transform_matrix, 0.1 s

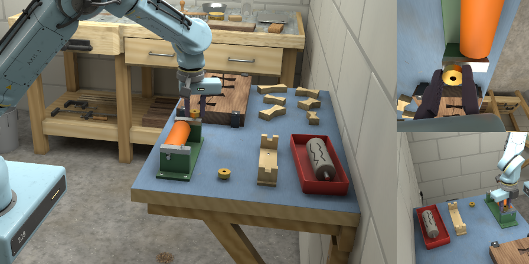R 501 287 94, 0 1 -100, -97 -25 0, 27. Camera 683 -867 571, -12 90 -42, 99 15 3
matrix: 0.254 -0.967 0.000 0.501 -0.967 -0.254 0.011 0.287 -0.010 -0.002 -1.000 0.094; gripper: 0.027

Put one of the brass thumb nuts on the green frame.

matrix: -0.221 -0.975 -0.003 0.501 -0.975 0.221 0.005 0.292 -0.005 0.004 -1.000 0.092; gripper: 0.000
